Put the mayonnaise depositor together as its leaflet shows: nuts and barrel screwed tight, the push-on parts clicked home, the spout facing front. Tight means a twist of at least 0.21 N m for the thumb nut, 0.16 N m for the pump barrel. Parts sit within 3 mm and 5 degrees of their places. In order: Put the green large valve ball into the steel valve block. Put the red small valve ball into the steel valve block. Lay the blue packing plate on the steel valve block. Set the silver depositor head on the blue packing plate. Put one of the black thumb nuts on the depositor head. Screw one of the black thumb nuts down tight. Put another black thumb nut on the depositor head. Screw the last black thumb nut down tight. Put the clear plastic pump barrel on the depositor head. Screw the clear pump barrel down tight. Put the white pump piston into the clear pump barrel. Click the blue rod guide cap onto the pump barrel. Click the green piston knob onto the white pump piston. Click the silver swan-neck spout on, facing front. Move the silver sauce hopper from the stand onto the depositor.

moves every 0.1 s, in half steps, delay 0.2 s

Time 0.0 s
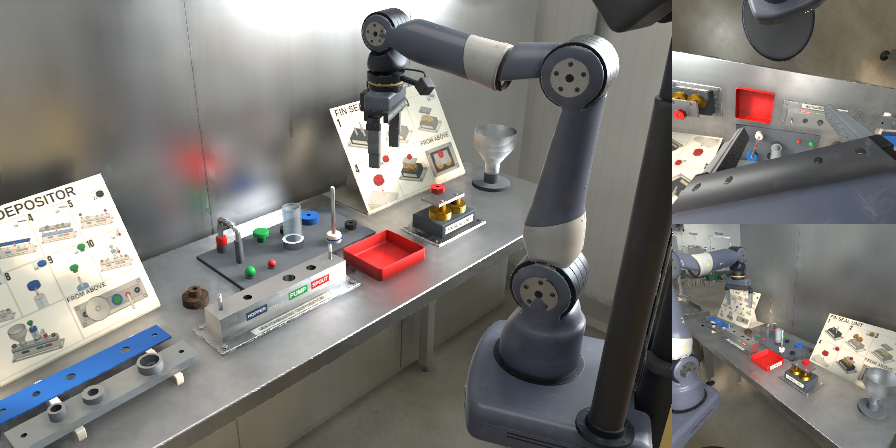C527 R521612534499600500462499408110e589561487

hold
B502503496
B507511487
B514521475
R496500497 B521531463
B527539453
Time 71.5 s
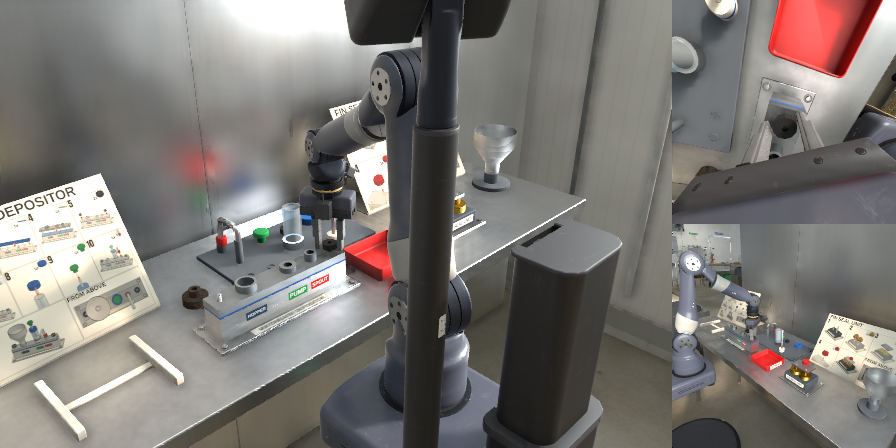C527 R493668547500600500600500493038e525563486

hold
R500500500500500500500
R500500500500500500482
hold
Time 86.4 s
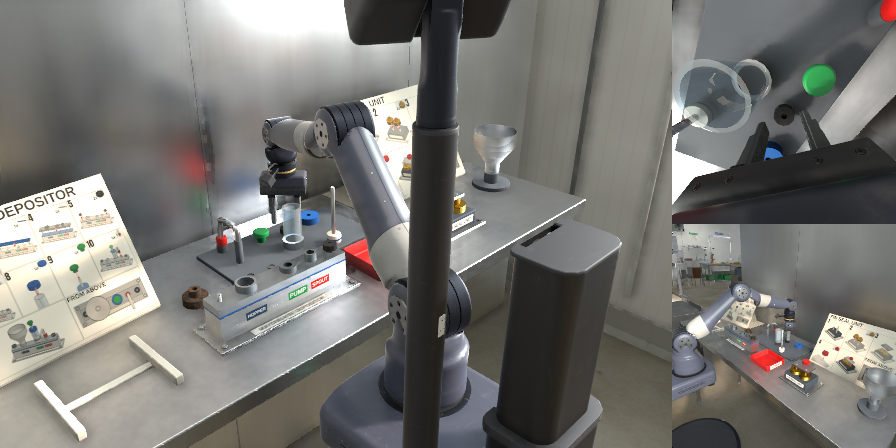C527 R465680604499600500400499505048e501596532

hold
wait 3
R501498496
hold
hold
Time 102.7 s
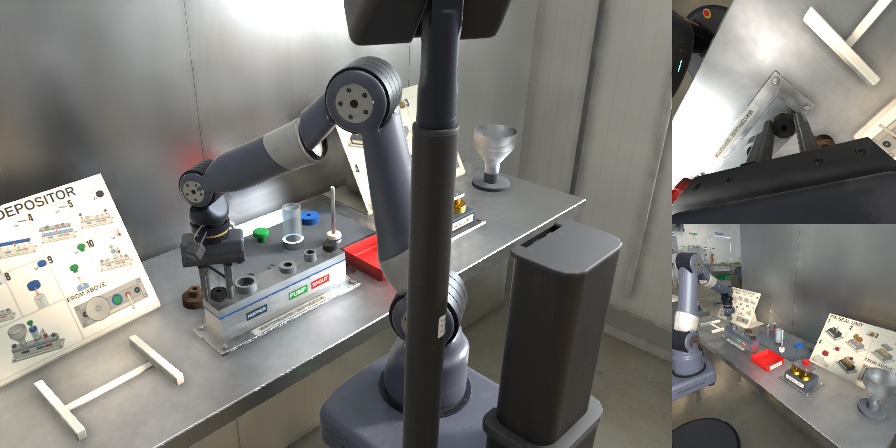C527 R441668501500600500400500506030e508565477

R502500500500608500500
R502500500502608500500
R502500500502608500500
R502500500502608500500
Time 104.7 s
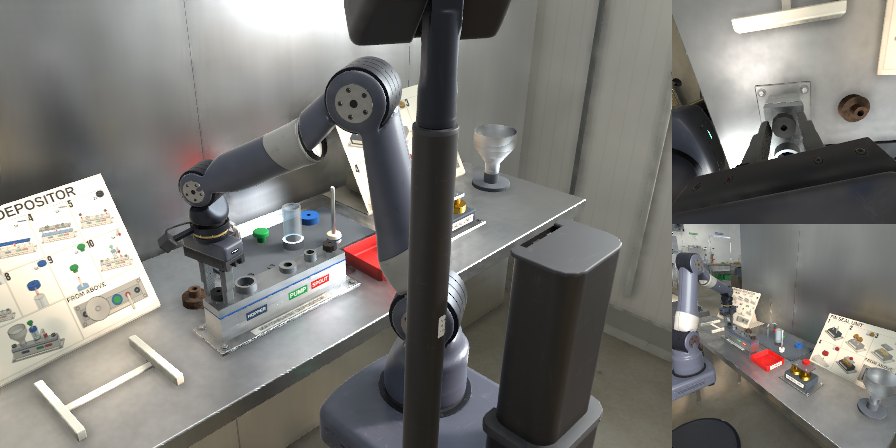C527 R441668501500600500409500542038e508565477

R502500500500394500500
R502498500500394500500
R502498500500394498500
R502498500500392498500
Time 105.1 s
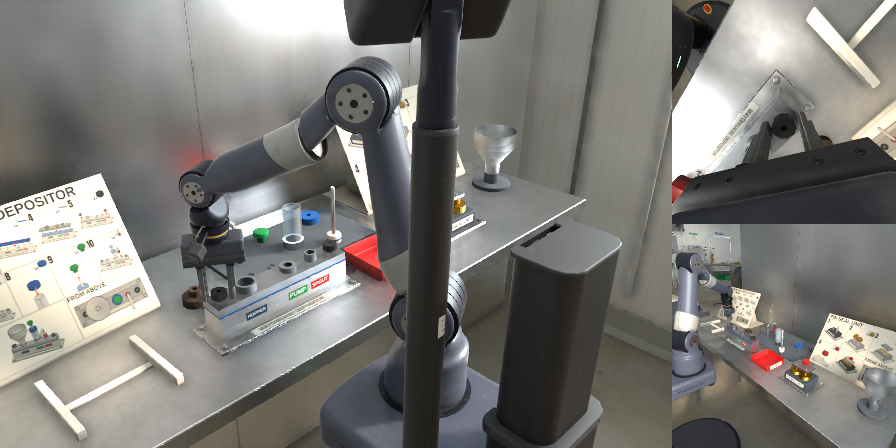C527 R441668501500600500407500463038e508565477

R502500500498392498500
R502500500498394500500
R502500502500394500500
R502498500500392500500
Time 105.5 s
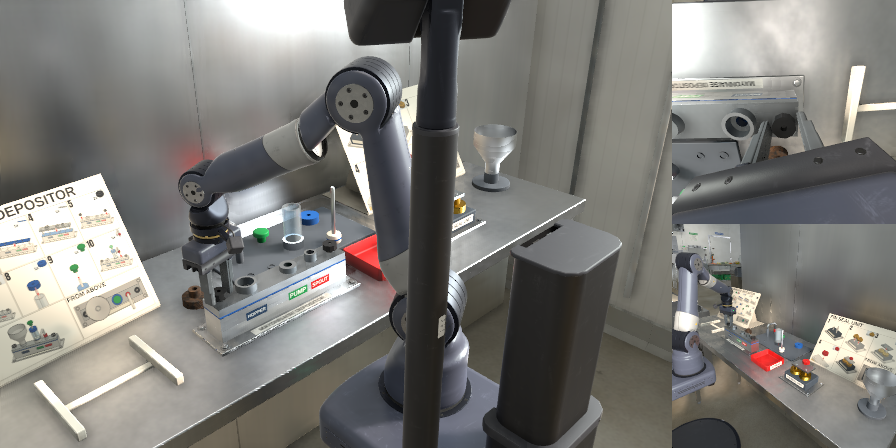C527 R441668501500600500462500407038e508565477

R502498500500392500500
R502498500500394500500
R502500500500394498500
R500500500500394498500
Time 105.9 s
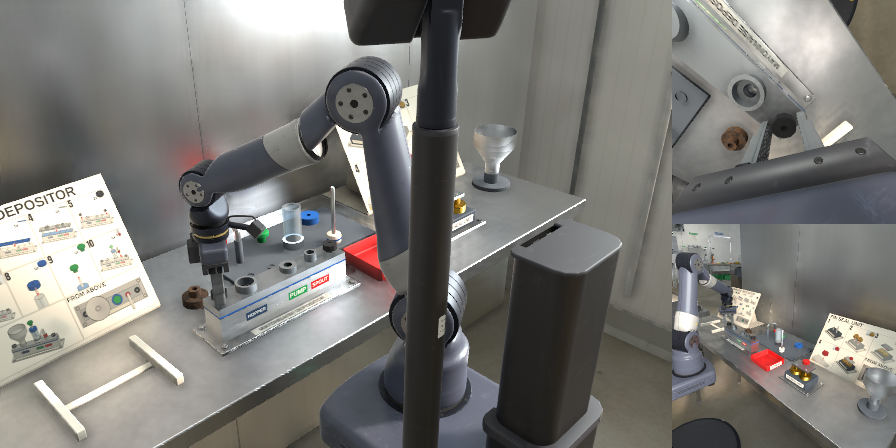C527 R441668501499600500541500409038e508565477

R500500500500394500500
R502498500498392500500
R504498501500392500500
R502500500500394500500
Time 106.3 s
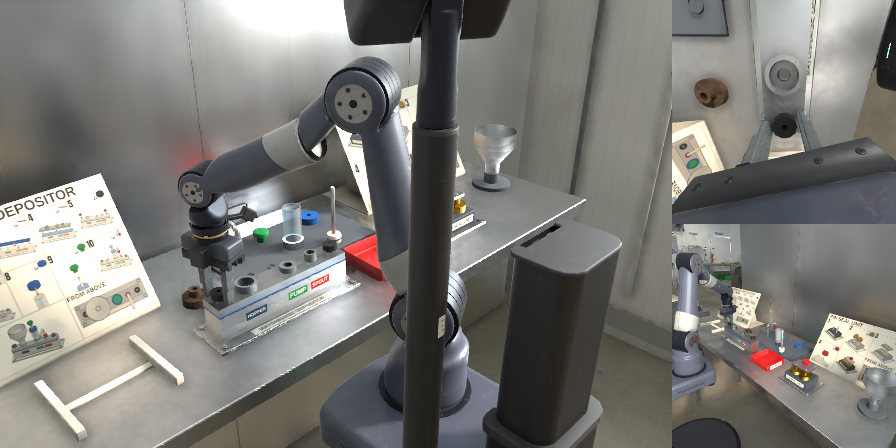C527 R441668501500600500594500466038e508565477

R502500500500392500500
R502498500500392500500
R502498500500400500500
R502500500500438498500
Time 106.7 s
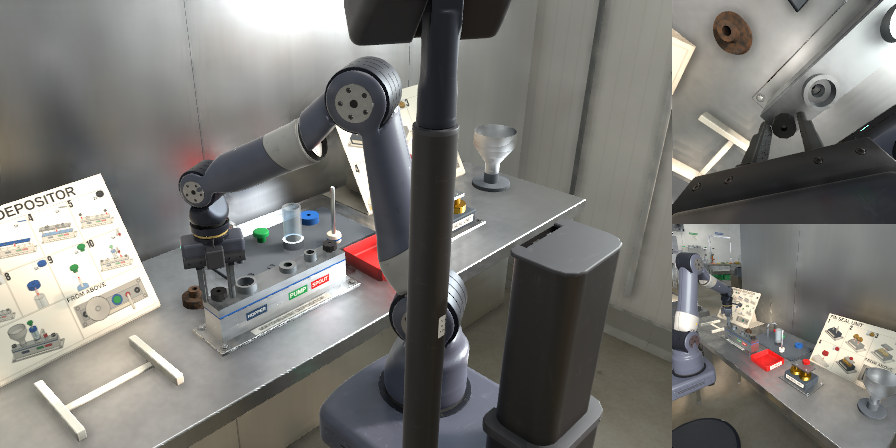C527 R441668501500600500590500544038e508565477

R502500500500478500500
hold
hold
hold
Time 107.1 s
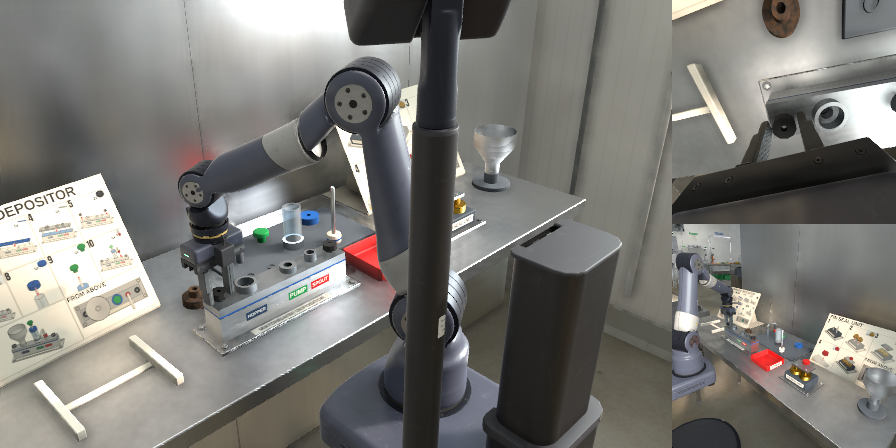C527 R441668501500600500567500575038e508565477

R502498500500500500481
hold
hold
hold
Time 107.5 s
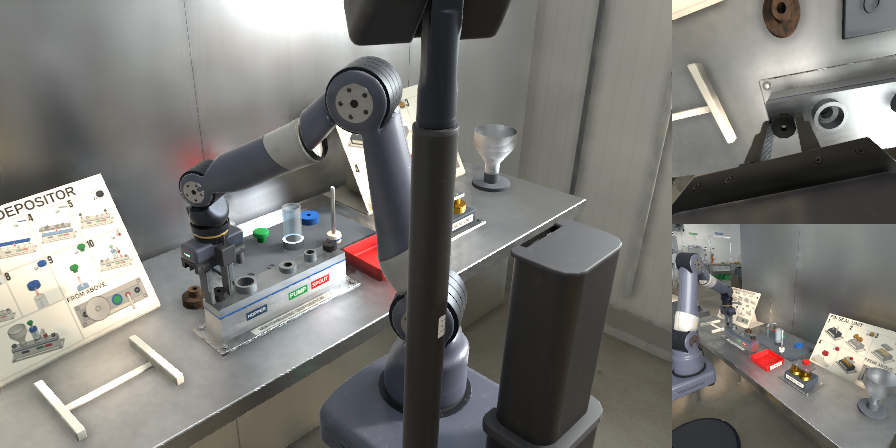C527 R441668501500600500567500575030e508565477

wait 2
R502500500500546500500
R502500500500590500500
R502500500500604500500
R502500500500606502500
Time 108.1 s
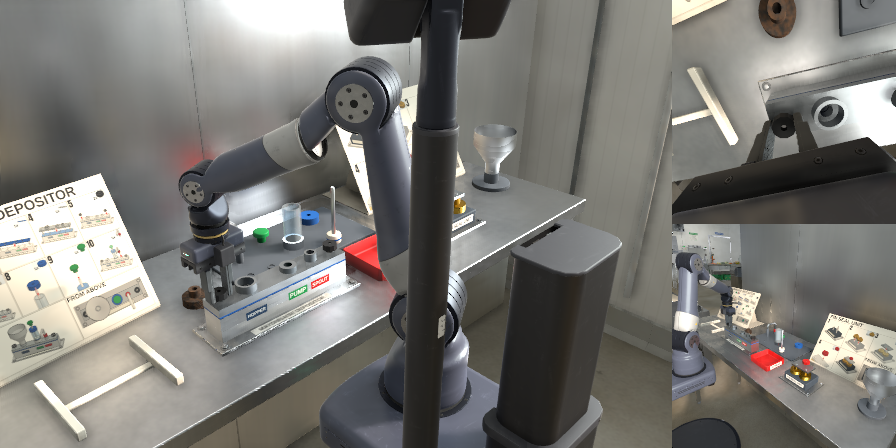C527 R441668501500600500582500557029e508565477

R502500500500608502500
R502500500502608500500
R502500500502608500500
R502500500500606502500
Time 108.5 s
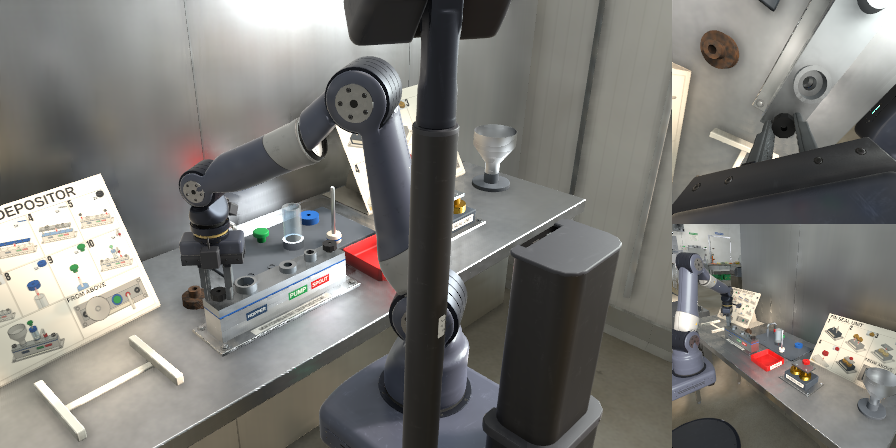C527 R441668501500600500598500481029e508565477

R502500500500608502500
R502500500502608502500
R502500500502606502500
R502500500502608502500
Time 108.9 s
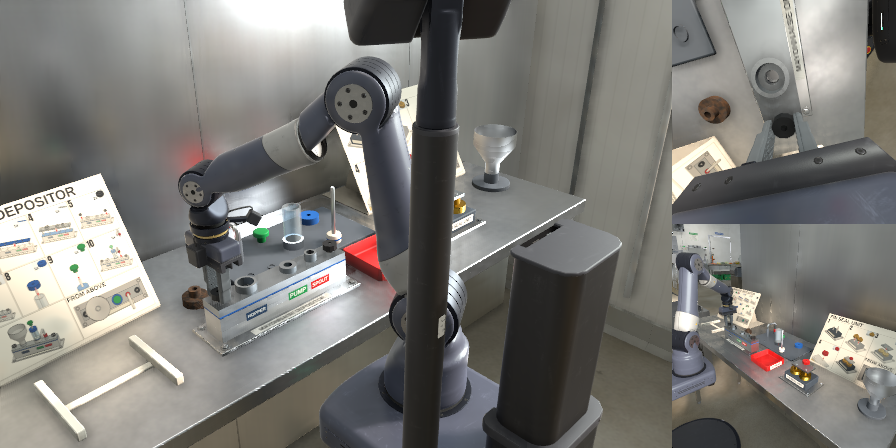C527 R441668501500600500554500416029e508565477

R502500500502608500500
R502500500502608500500
R502500500502606500500
R502500500502608500500
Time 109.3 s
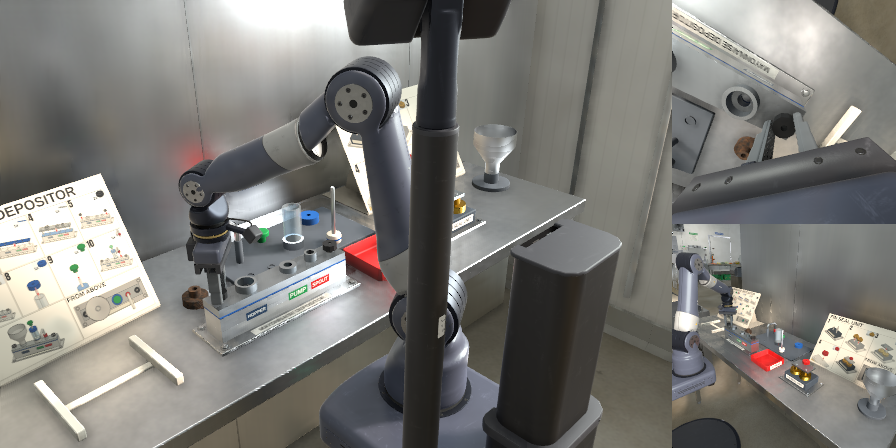C527 R441668501500600499477500403029e508565477

R502500500502608500500
R502500500502608500500
R502500500502608500500
R502500500502606500500
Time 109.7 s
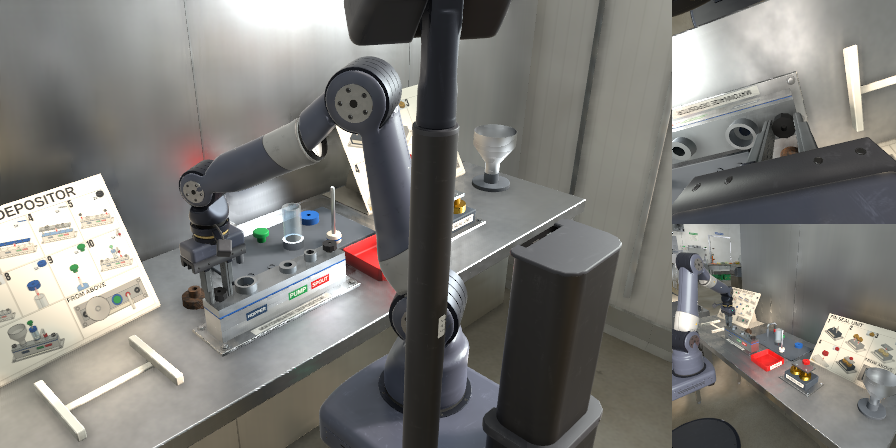C527 R441668501500600500414500449029e508565477

R502500500502606500500
R502500500502606500500
R502500500502610500500
R502500500502608500500
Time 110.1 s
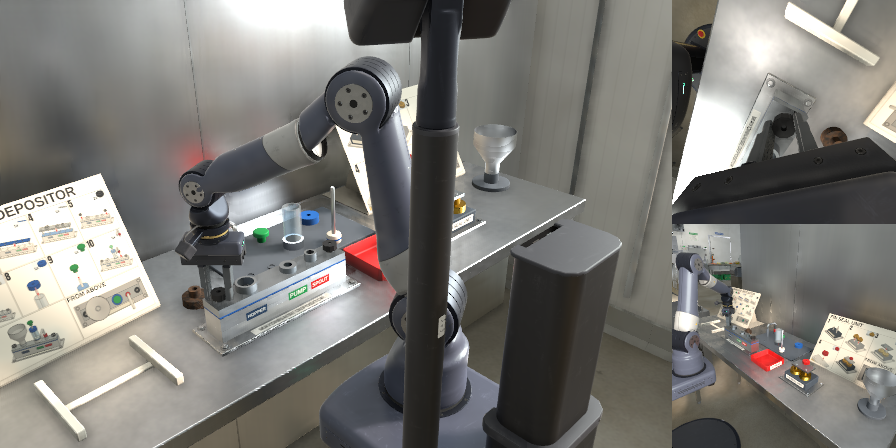C527 R441668501500600500404500526029e508565477

R502500500502608500500
R502500500502608500500
R502500500502606500500
R502500500502598500500
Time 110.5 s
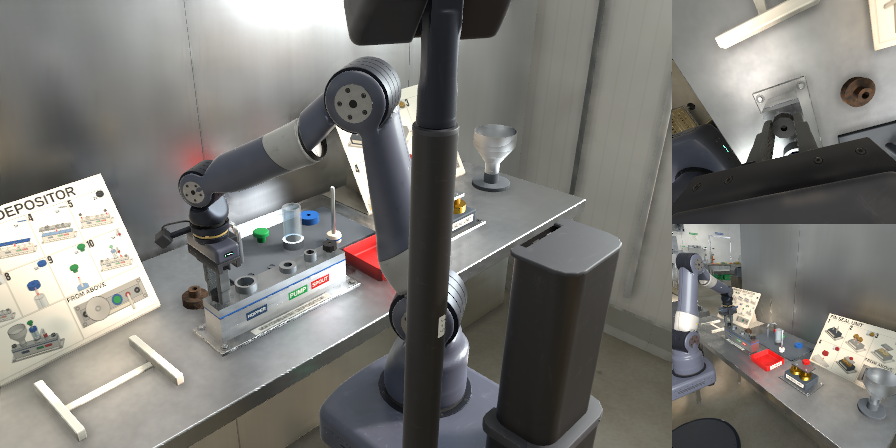C527 R441668501500600499453501588029e508565477

R502500500502564500500
R502500500502522500510
R502500500502504500509
hold
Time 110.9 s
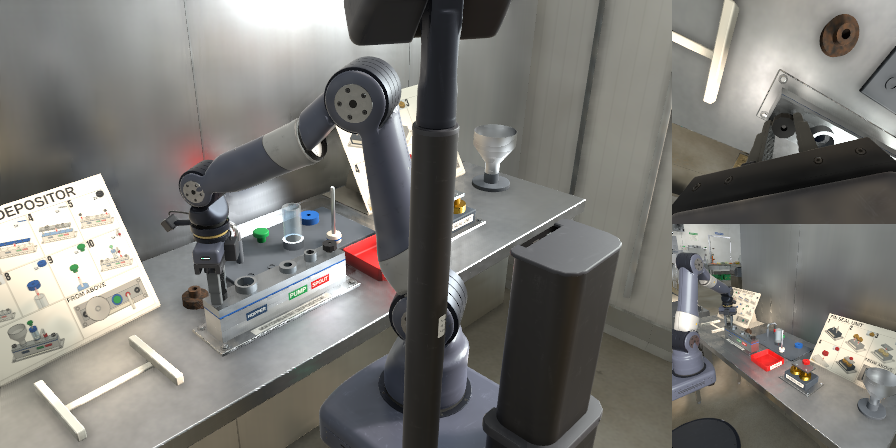C527 R441668501500600499509501600029e508565477

hold
R502498502500492500500
R502498502500454500500
R502500500500414500500
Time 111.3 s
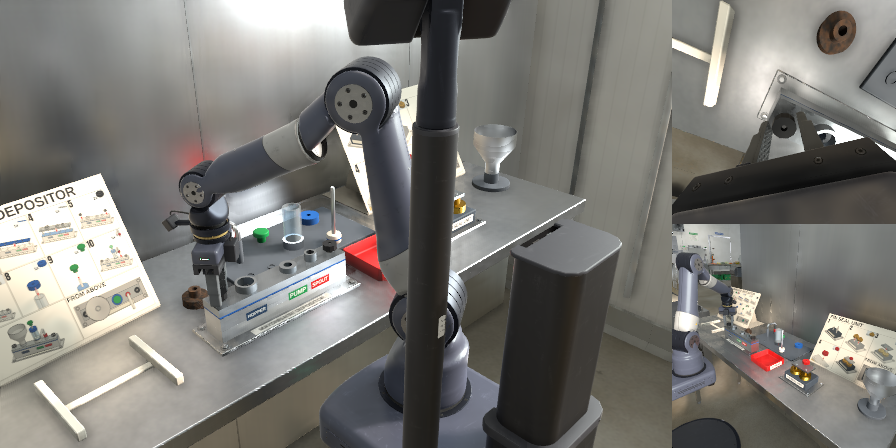C527 R441668501500600500509500600038e508565477

R502500500500396500500
R502498500500394500500
R502498500500394500500
R502500500500394498500
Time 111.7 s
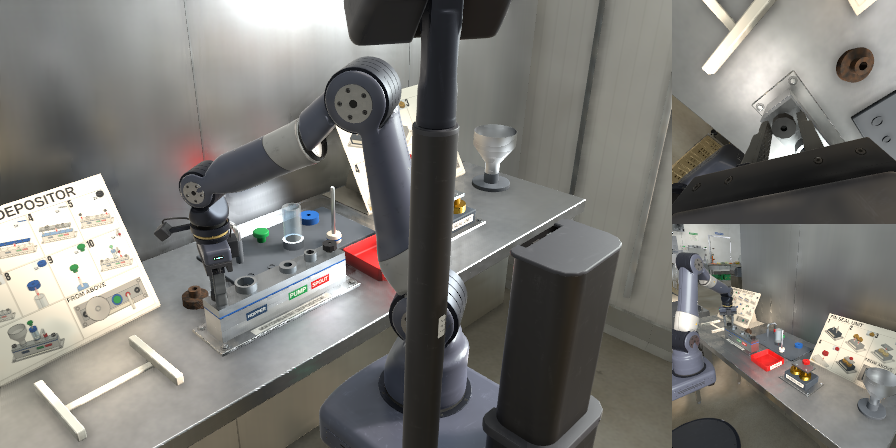C527 R441668501500600500448500585038e508565477

R502500500500394498500
R500498500498394500500
R502498500498392500500
R502500500500394500500
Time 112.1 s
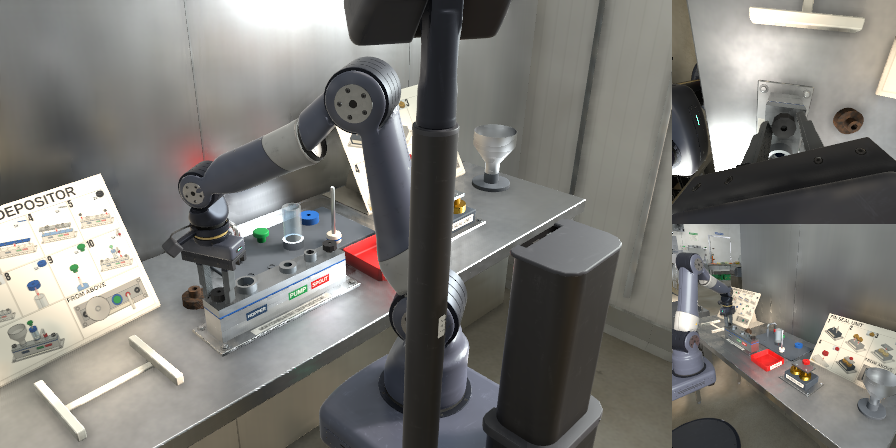C527 R441668501500600500402500522038e508565477

R502500500500392500500
R502498500500392500500
R502498500500392498500
R502500500500392498500
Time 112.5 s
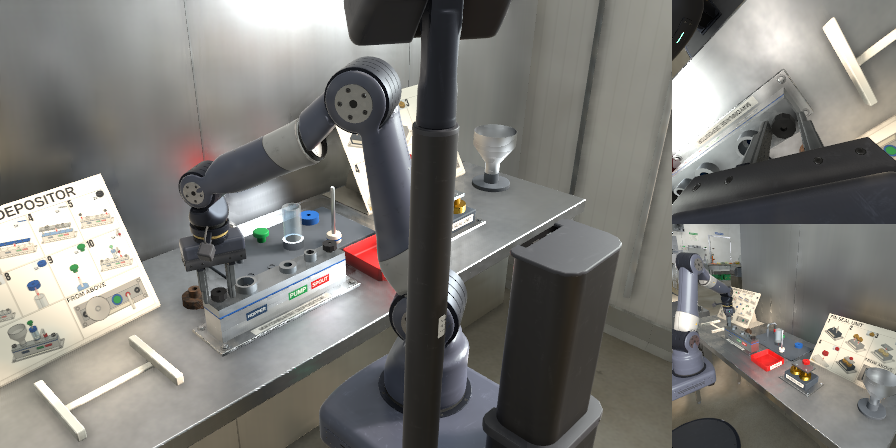C527 R441668501500600500417500445038e508565477

R502500500498394500500
R502500502498394500500
R502498500500394500500
R502498500500392500500
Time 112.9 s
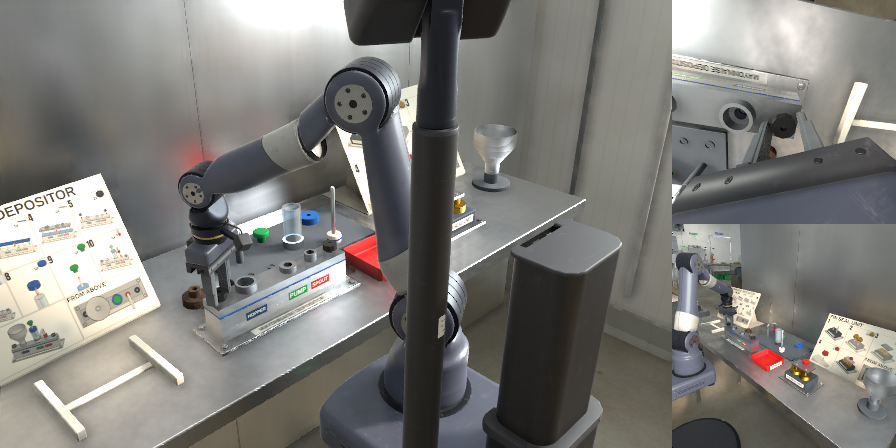C527 R441668501500600500482500402038e508565477

R502498500500392500500
R502500500500392500500
R502500500500394500500
R502500500500394498500
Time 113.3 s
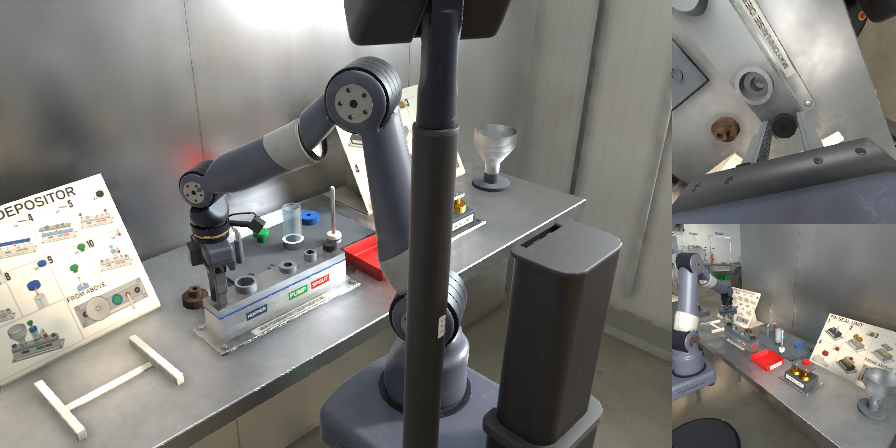C527 R441668501500600500559500419038e508565477

R502498500500394498500
R502498500500392500500
R502498500500392500500
R502500500500394500500
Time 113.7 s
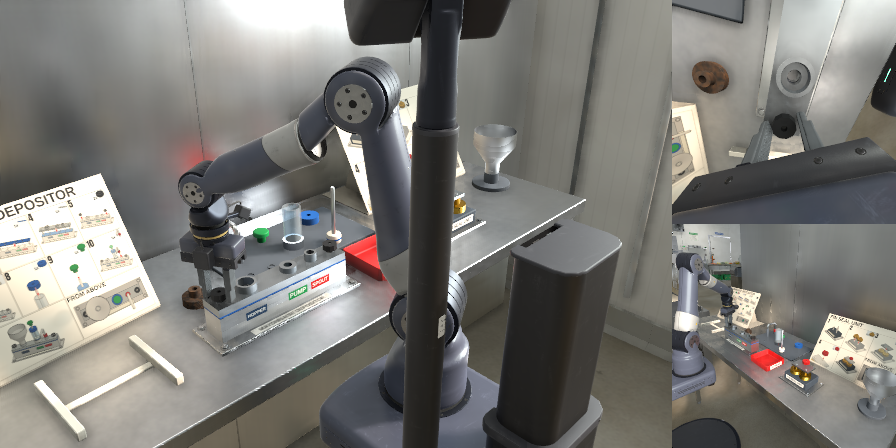C527 R441668501500600500599500487038e508565477

R500500500498394500500
R502500500498398500500
R502498500500436500500
R502498500
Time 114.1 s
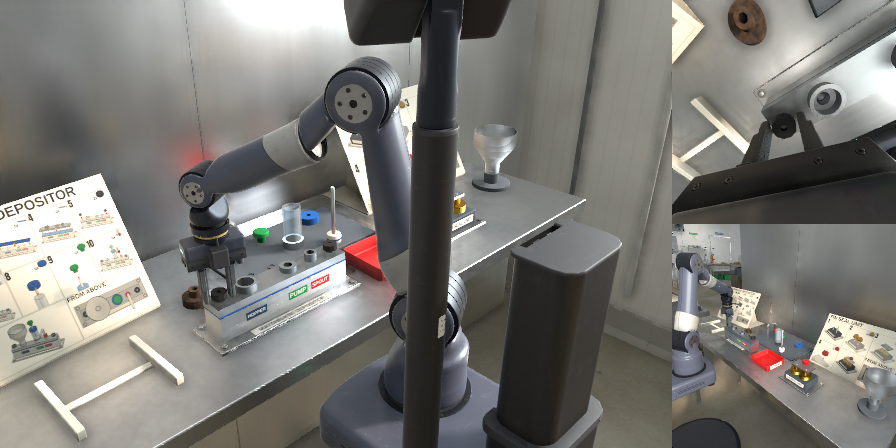C527 R441668501500600500578500562038e508565477

R502500500500498500500
R502500500500500500500
R502498500500500500482
R502498500
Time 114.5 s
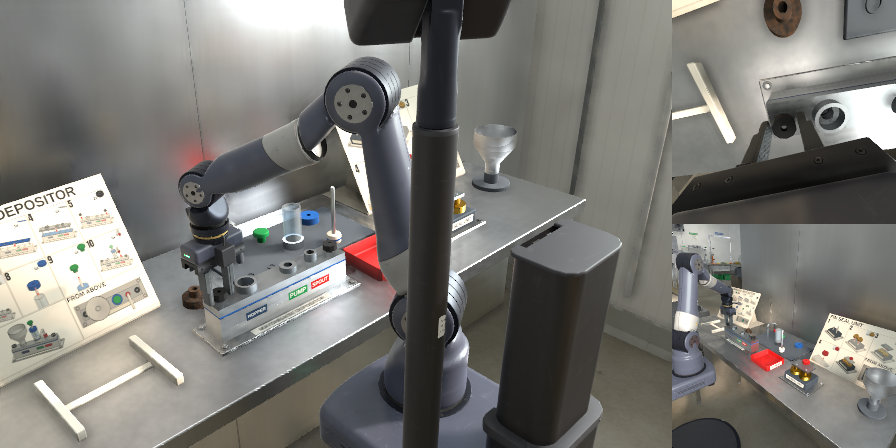C527 R441669501500600500566500575038e508565477

hold
hold
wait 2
R502500500500544500500
R502500500500590500500
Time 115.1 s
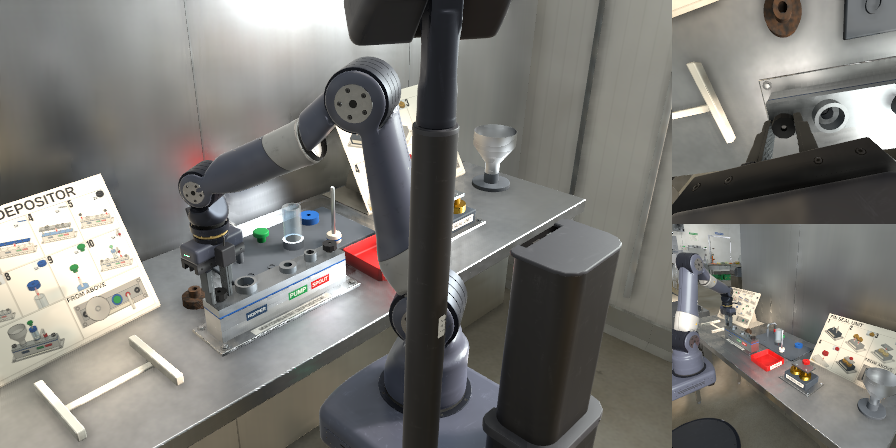C527 R441668501500600500566500575030e508565477

R502500500502606502500
R502500500502608502500
R502500500500606500500
R502500500500608500500
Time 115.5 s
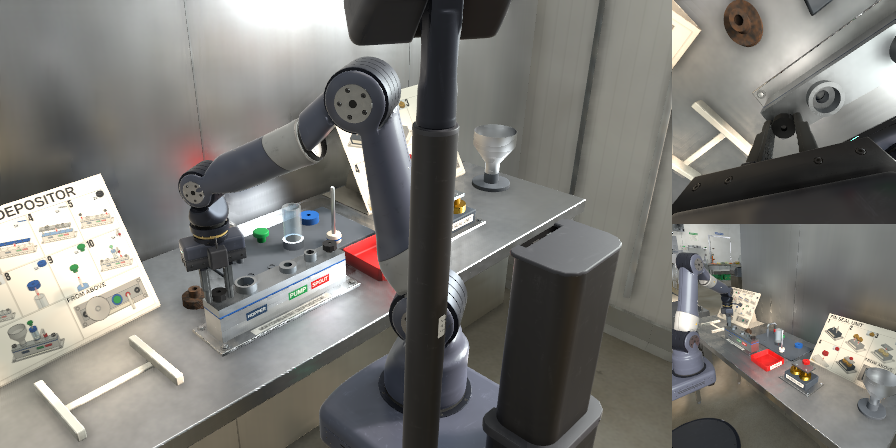C527 R441668501500600500597500522030e508565477

R502500500500606502500
R502500500500606502500
R502500500500608502500
R502500500502610502500
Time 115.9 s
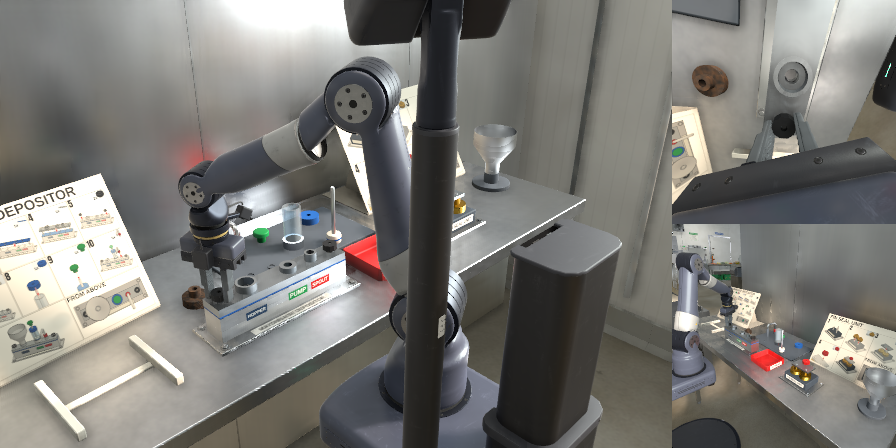C527 R441668501500600500584500446029e508565477

R502500500502606502500
R502500500502608502500
R502500500500608502500
R502500500502606500500
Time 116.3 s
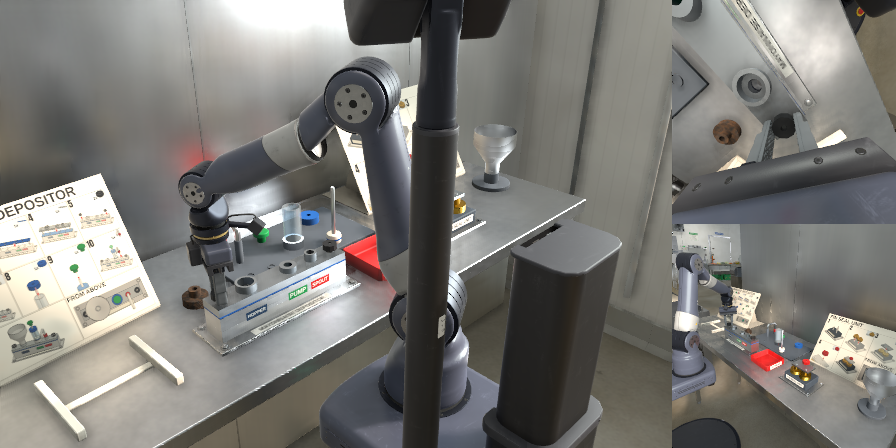C527 R441669501500600500518500402029e508565477

R502500500502606500500
R502500500502606500500
R502500500502608500500
R502500500502608500500
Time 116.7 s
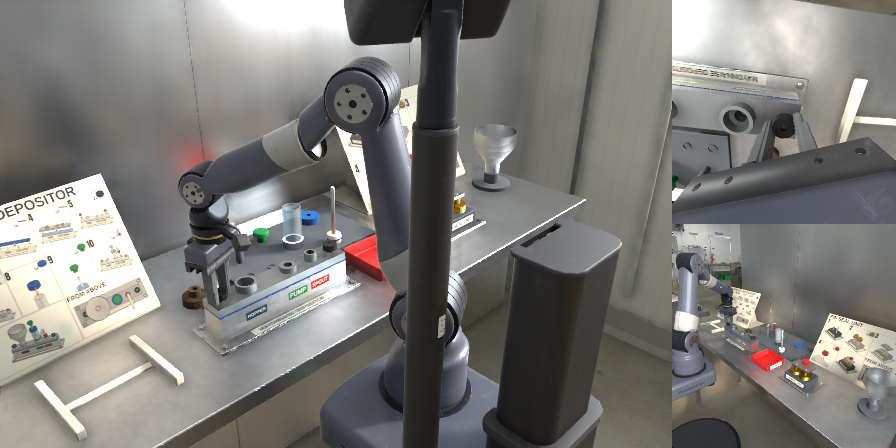C527 R441669501500600500442500419029e507565477

R502500500502606500500
R502500500502608500500
R502500500502610500500
R502500500502606500500
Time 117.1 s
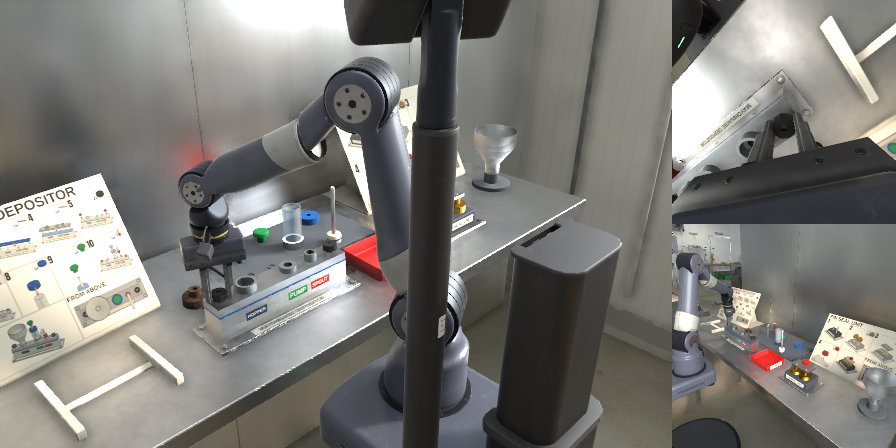C527 R441669501500600499401500486029e507565477

R502500500502606500500
R502500500502608500500
R502500500502606500500
R502500500502606500500
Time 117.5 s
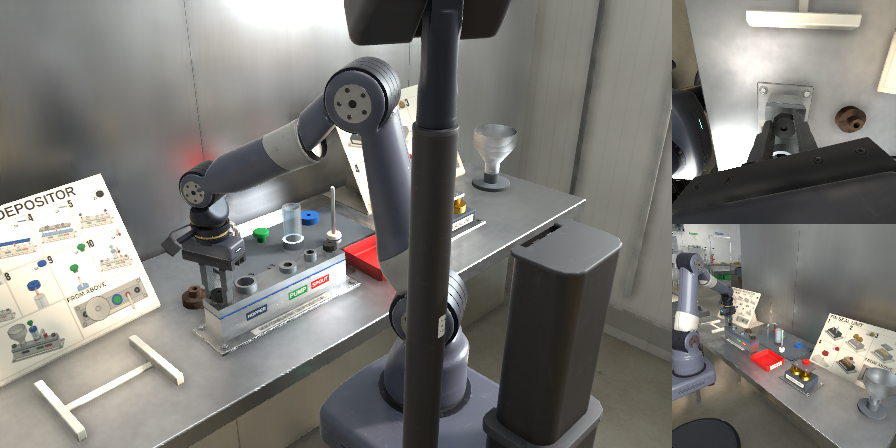C527 R441669501500600499422500562029e508565477

R502500500502608500500
R502500500502600498500
R502500500502562498500
R502500500502522500510
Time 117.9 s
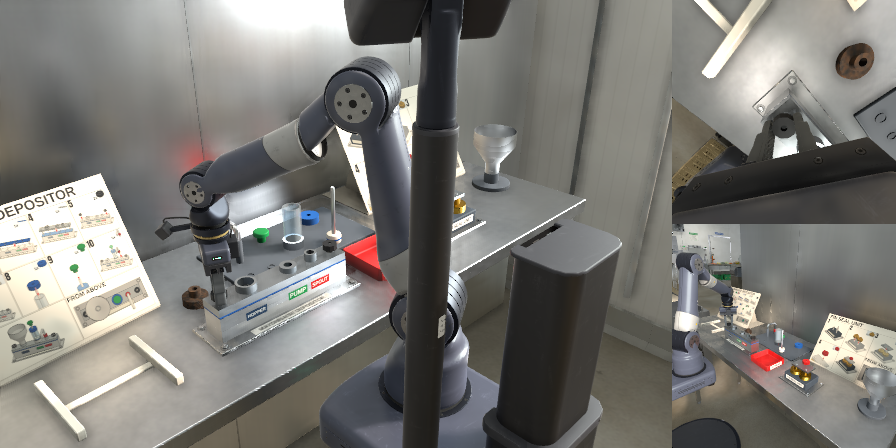C527 R441669501500600499490501600029e508565477

R502500500502504500509
hold
hold
R502498502500492500500
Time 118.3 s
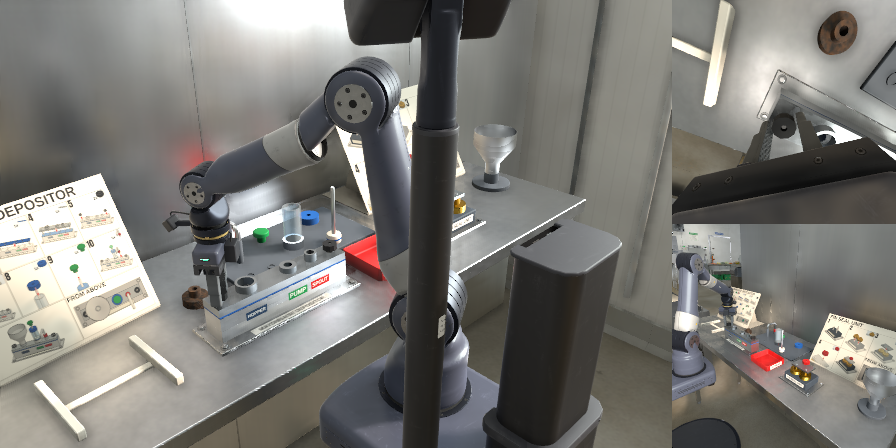C527 R441669501500600500509500600038e508565477

R502498502500456500500
R502498500500416500500
R502500500500396498500
R502500500500394498500
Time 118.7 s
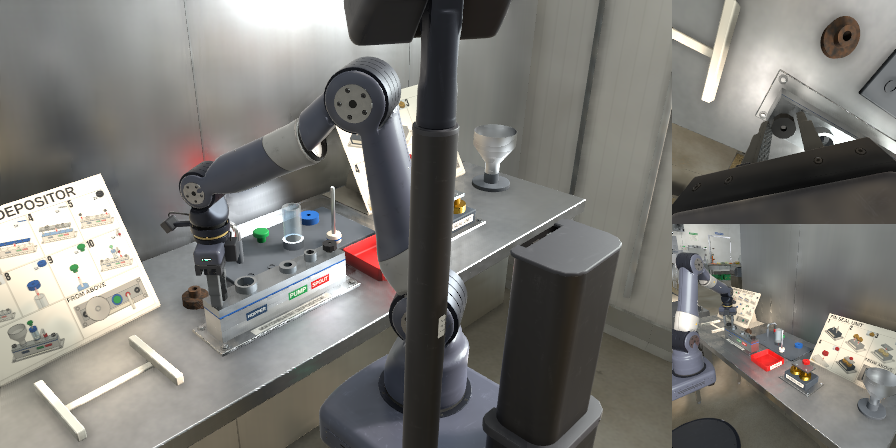C527 R441669501500600500486500599038e508565477

R500500500500392500500
R502498500498394500500
R502498500498394500500
R502500500500394500500
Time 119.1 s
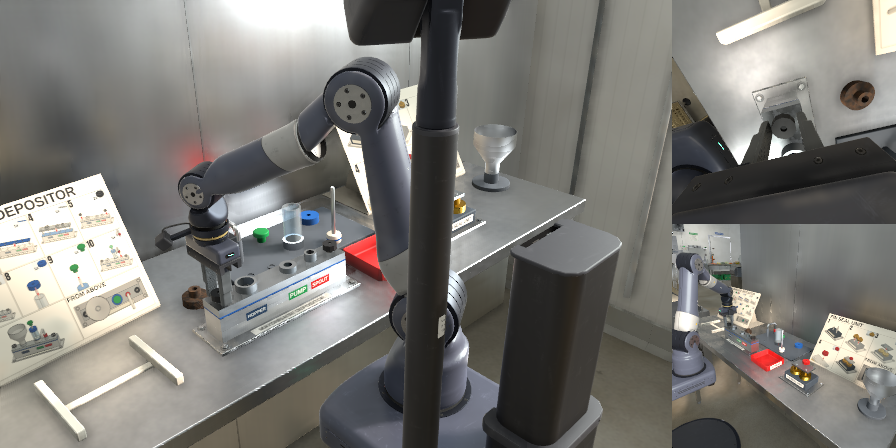C527 R441669501500600500419500559038e507565477

R502500500500392500500
R502498500500396498500
R502498500500394498500
R502500500498392500500
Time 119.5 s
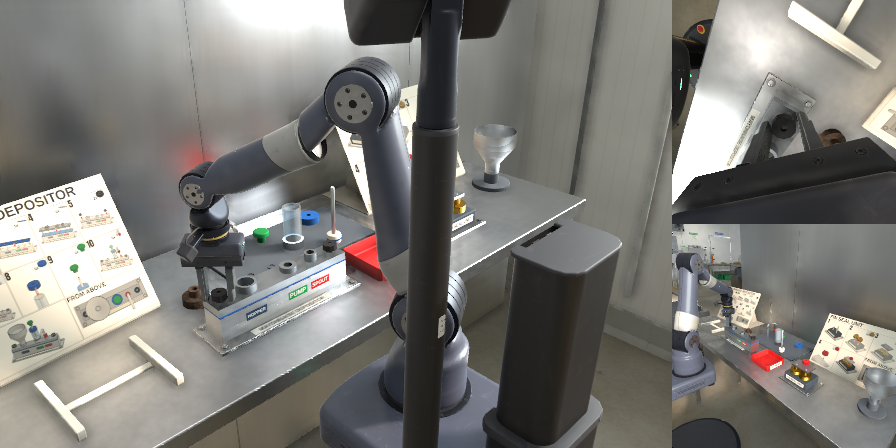C527 R441669501500600500401500483038e507565477

R502500500498392500500
R502498500500394500500
R502498500500394500500
R502500500500394500500
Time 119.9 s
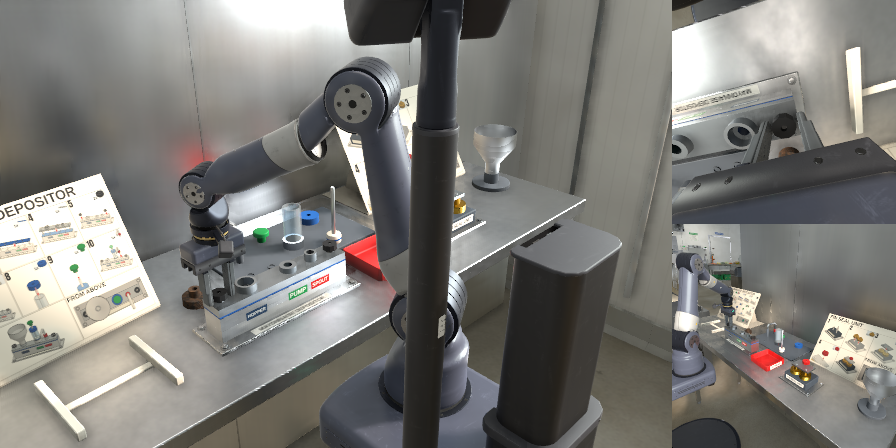C527 R441669501500600500444500417038e508565477

R502500500500392498500
R502498500500392498500
R502498500500392500500
R502500500500394500500
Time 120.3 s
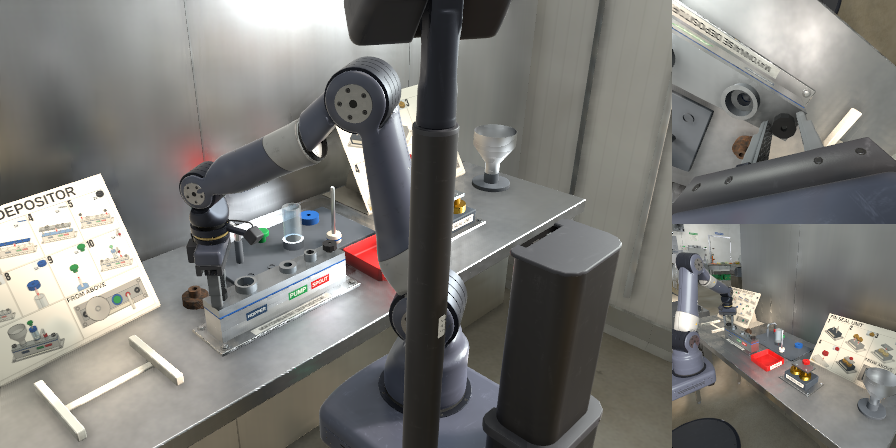C527 R441669501500600500520500402038e508565477

R502500500500394500500
R502498500498394498500
R502498500500394498500
R502500502500394500500
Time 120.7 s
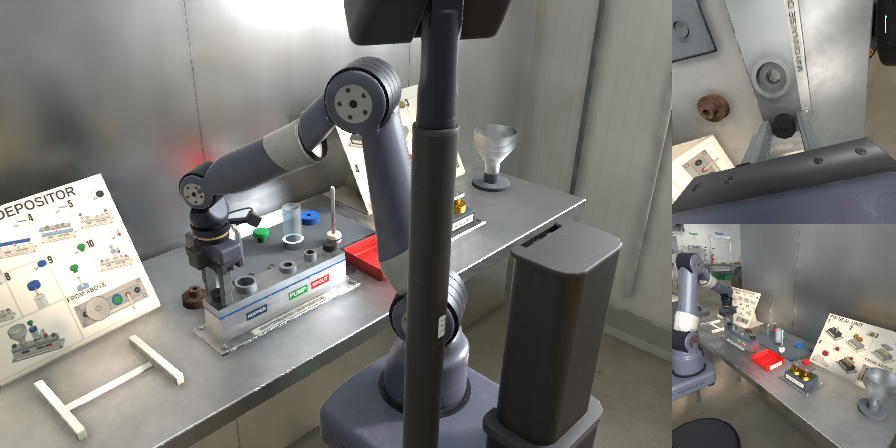C527 R441669501500600500585500447038e508565477

R502500500500394500500
R502498500500394500500
R502498500498396500500
R502500500498402500500
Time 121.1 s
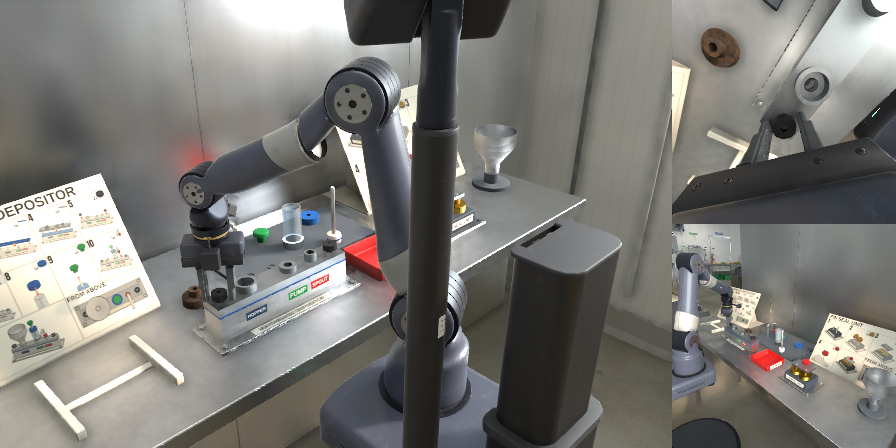C527 R441669501500600500597500524038e508565477

R502500500500438500500
R502498500500478500500
hold
R502500500500500500500
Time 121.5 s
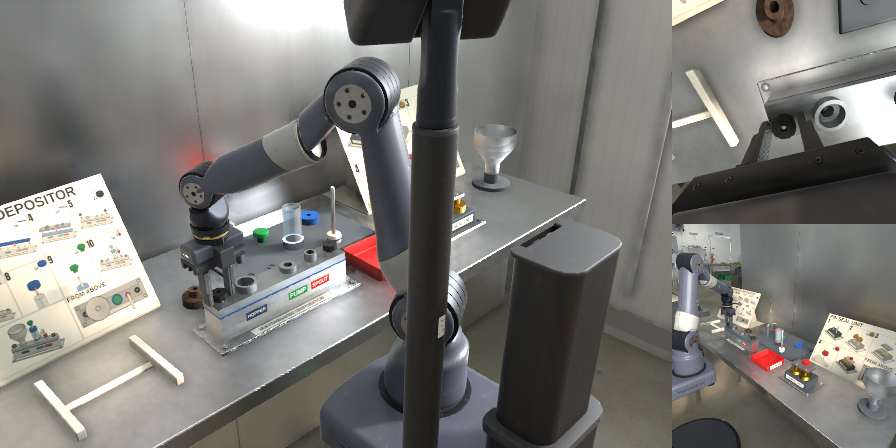C527 R441669501500600500569500573038e508565477

R502500500500500500482
hold
hold
hold
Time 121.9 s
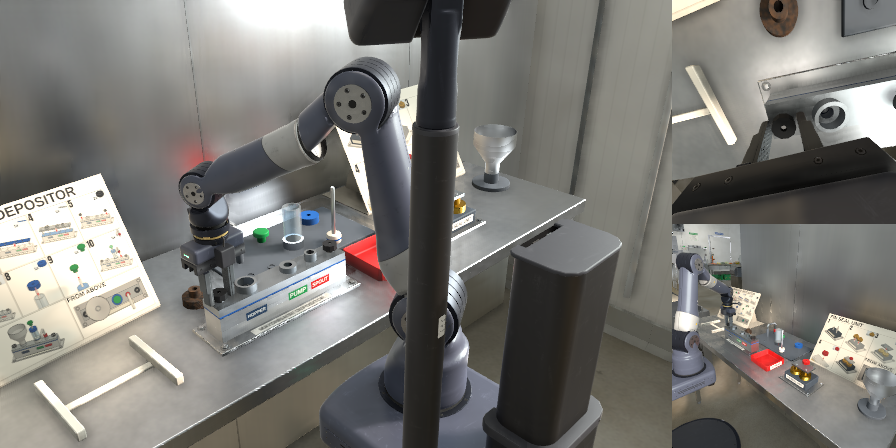C527 R441669501500600500568500573031e507565477

hold
hold
R502498500502544500500
R502498500502590500500
R502498500502606500500
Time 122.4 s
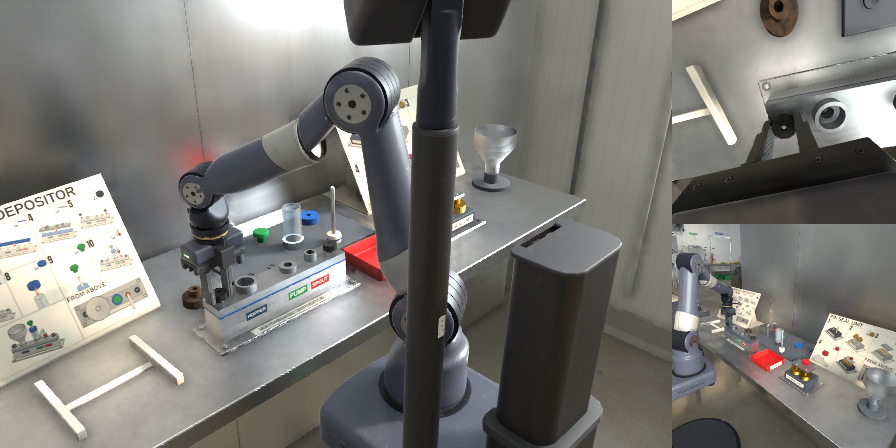C527 R441669501500600500577500563030e507565477

R502498500502606500500
R502500500502608500500
R502500500500608500500
R502500500500606502500
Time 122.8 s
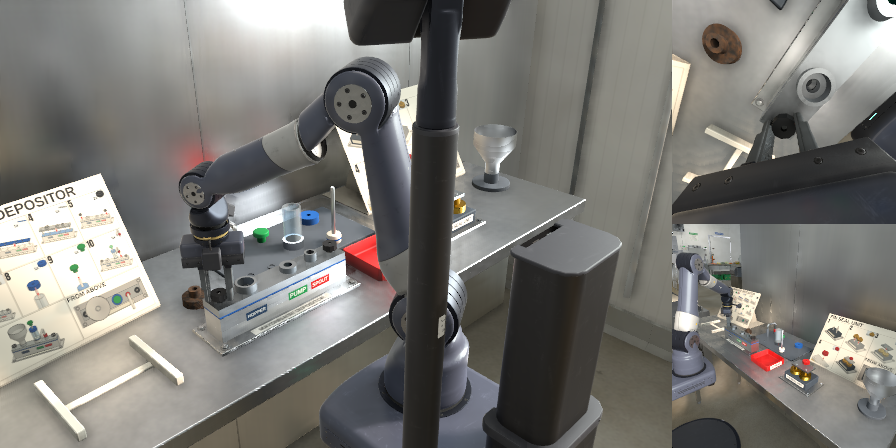C527 R441669501500600500599500488030e507565477

R502500500502606502500
R502500500502608502500
R502500500500606502500
R502500500500608502500
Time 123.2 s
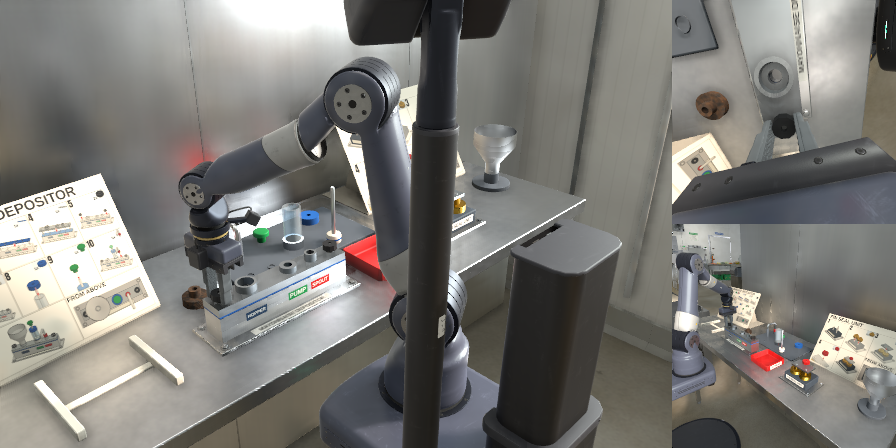C527 R441669501500600500561500421030e507565477

R502500500502606502500
R502500500502606500500
R502500500502606500500
R502500500502606502500
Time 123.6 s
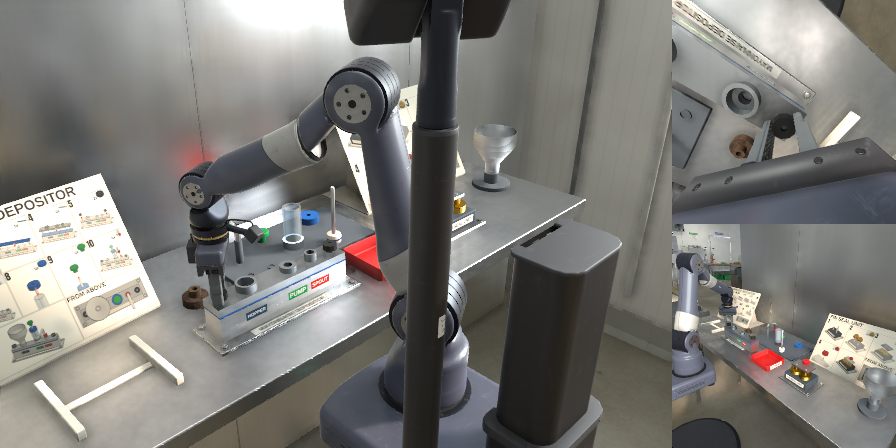C527 R441669501500600500485500401030e507565477

R502500500502608502500
R502500500502608500500
R502500500502608500500
R502500500502606500500
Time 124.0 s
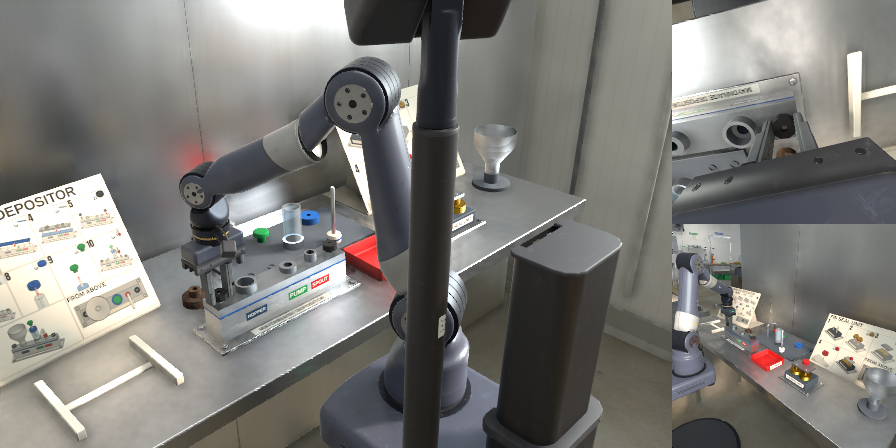C527 R441669501500600500418500443030e508565477

R502500500500608500500
R502500500500608500500
R502500500500606500500
R502500500500606500500
